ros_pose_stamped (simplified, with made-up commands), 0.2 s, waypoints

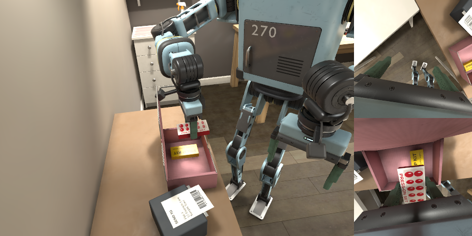R 504 -73 136, 0 2 -100, -59 -81 -1, 59. L 511 245 186, 0 0 -100, 0 -100 0, 110. Base. Camera 910 272 579, -57 -57 -60, -67 74 -6
right_pose: {position: {x: 0.5035, y: -0.0733, z: 0.1356}, orientation: {x: -0.951, y: 0.308, z: 0.005, w: 0.009}}
right_gripper: {position: 0.0589}
left_pose: {position: {x: 0.5110, y: 0.2451, z: 0.1858}, orientation: {x: -1.000, y: -0.001, z: 0.000, w: 0.000}}
left_gripper: {position: 0.1100}
base: {forward: 0.0000, left: 0.0000, turn_left: 0.000}

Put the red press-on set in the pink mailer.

right_pose: {position: {x: 0.5459, y: -0.0516, z: 0.1253}, orientation: {x: -0.944, y: 0.329, z: -0.011, w: 0.000}}
right_gripper: {position: 0.0548}
left_pose: {position: {x: 0.5110, y: 0.2452, z: 0.1854}, orientation: {x: -1.000, y: -0.001, z: 0.000, w: 0.000}}
